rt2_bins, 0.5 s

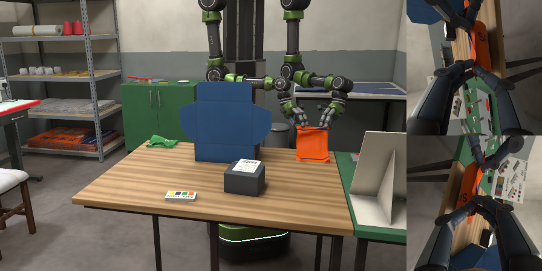R 471 104 904, 86 21 -46, 45 10 89, 0, tips 0 -5 146, 12 6 148, -12 7 149. L 511 188 903, 52 -72 -47, -28 37 -88, 0, tips 0 7 147, 12 -7 148, -12 -6 148. Base. Camera 1889 -639 1344, -94 18 -30, 20 98 -2

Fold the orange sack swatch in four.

0 125 129 157 127 146 130 255 128 128 128 128 128 128 128 128 128 125 129 157 142 140 125 255 128 128 128 128 128 128 128 129 127 128 128 128
